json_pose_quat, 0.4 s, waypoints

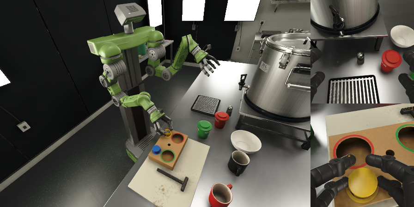R 518 -175 84, 79 0 -61, 2 -100 2, 12, tips 18 -15 143, 18 12 142, -18 27 146, -18 -26 146. L 542 260 339, 78 11 -61, 14 -99 1, 110, tips 18 63 147, 18 -63 147, -18 -63 147, -18 63 147. Base. Camera 913 -609 751, -60 53 -60, 70 71 -8
{"right": {"position": [0.518, -0.175, 0.084], "rotation": [0.004, 0.898, 0.012, 0.440], "gripper": 0.012, "thumb": [0.018, -0.015, 0.143], "index": [0.018, 0.012, 0.142], "middle": [-0.018, 0.027, 0.146], "ring": [-0.018, -0.026, 0.146]}, "left": {"position": [0.542, 0.260, 0.339], "rotation": [0.029, -0.896, -0.066, -0.439], "gripper": 0.110, "thumb": [0.018, 0.063, 0.147], "index": [0.018, -0.063, 0.147], "middle": [-0.018, -0.063, 0.147], "ring": [-0.018, 0.063, 0.147]}, "base": [0.000, 0.000, 0.000]}

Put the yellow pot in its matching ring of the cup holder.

{"right": {"position": [0.519, -0.174, 0.084], "gripper": 0.014, "thumb": [0.018, -0.017, 0.144], "index": [0.018, 0.014, 0.143], "middle": [-0.018, 0.014, 0.142], "ring": [-0.018, -0.013, 0.143]}, "left": {"position": [0.543, 0.261, 0.339], "index": [0.018, -0.063, 0.146], "middle": [-0.018, -0.063, 0.146]}}
